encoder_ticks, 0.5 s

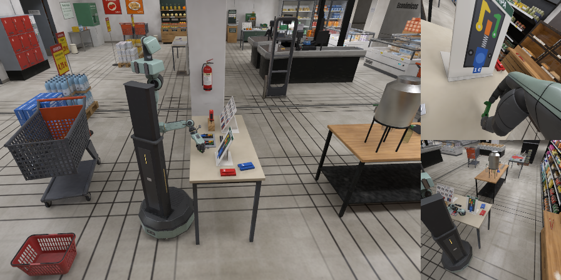R joints 62 -17 116 -31 -78 56, 163 -348 926, -1 0 -100, -45 -89 1, 23, tips 19 27 148, 20 84 150, 8 54 77, -13 51 69. Torso joints 823. Base. Camera -1421 -1208 2133, 77 37 -52, 43 -90 0
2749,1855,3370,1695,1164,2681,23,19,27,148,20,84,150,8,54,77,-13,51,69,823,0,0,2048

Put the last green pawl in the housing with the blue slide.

2572,1891,3343,1725,1184,2624,7,19,35,147,21,76,149,8,54,76,-13,52,67,823,0,0,2048
